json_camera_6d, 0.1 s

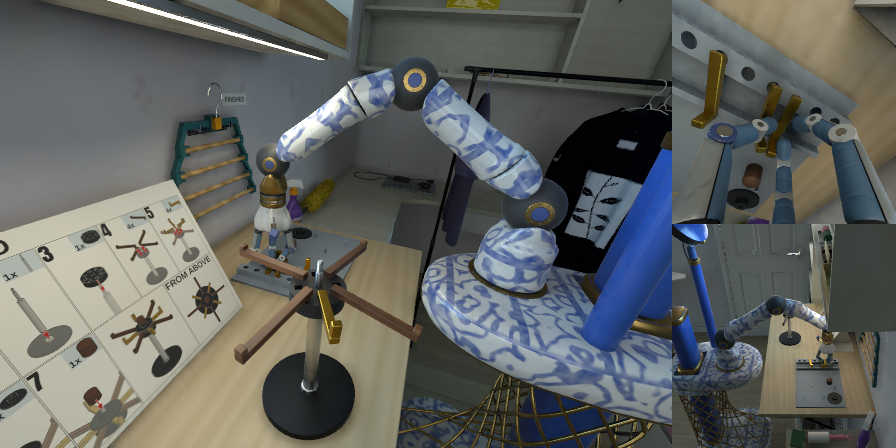R -161 88 784, -9 90 42, -95 -21 24, 22, tips 0 -17 145, 17 10 146, -18 10 146. Base. Camera 1316, 9 -91 -41
{"arm": {"position": [-0.161, 0.088, 0.784], "rotation": [-0.305, 0.379, -0.874, -0.948, -0.208, 0.241], "gripper": 0.022, "thumb": [0.000, -0.017, 0.145], "index": [0.017, 0.010, 0.146], "middle": [-0.018, 0.010, 0.146]}, "base": [0.000, 0.000, 0.000]}

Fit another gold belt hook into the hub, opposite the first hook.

{"arm": {"position": [-0.162, 0.099, 0.790], "rotation": [-0.304, 0.380, -0.874, -0.948, -0.208, 0.240], "gripper": 0.023, "thumb": [0.000, -0.018, 0.147], "index": [0.015, 0.009, 0.146], "middle": [-0.016, 0.009, 0.146]}, "base": [0.000, 0.000, 0.000]}
